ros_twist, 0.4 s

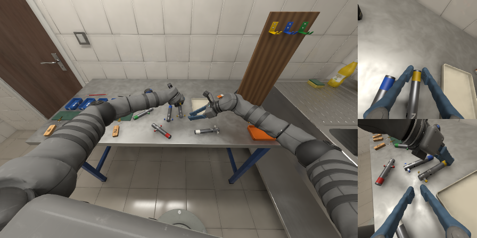R 630 39 58, 13 75 -65, 98 -17 0, 17. L 786 148 27, 69 -1 -72, 25 -93 26, 23. Head 11 46. Camera 99 15 578, 68 13 -72, 19 -98 0

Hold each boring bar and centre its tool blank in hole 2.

right_twist: {linear: {x: 0.000, y: 0.000, z: 0.000}, angular: {x: 0.00, y: 0.00, z: 0.00}}
right_gripper: {position: 0.017}
left_twist: {linear: {x: -0.016, y: -0.054, z: 0.000}, angular: {x: 0.00, y: 0.00, z: -0.39}}
left_gripper: {position: 0.012}
head: {pan: 0.00, tilt: 0.00}
